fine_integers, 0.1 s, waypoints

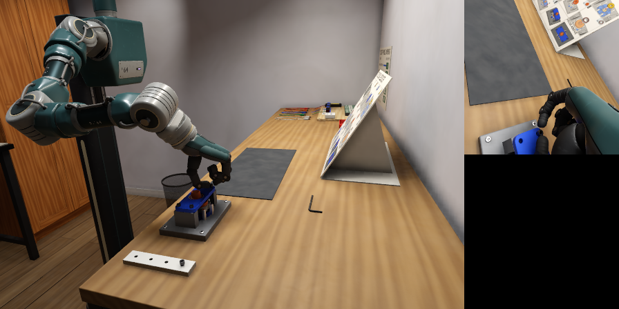R 566 -347 53, 0 0 -100, 70 72 0, 3, tips 15 34 105, 23 59 108, 6 44 69, -10 41 62, -21 41 55. Base. Camera 832 -896 318, -35 89 -30, 94 35 -6
56558,-34703,5336,-11837,-29069,-45,256,1481,3396,10509,2258,5864,10775,649,4442,6879,-1014,4121,6172,-2138,4118,5547,0,0,0

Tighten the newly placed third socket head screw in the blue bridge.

56570,-34702,5349,-11823,-29019,-14,80,1529,4304,10321,2233,4746,10398,648,4441,6811,-1029,4115,6023,-2100,4123,5551,14,6,14
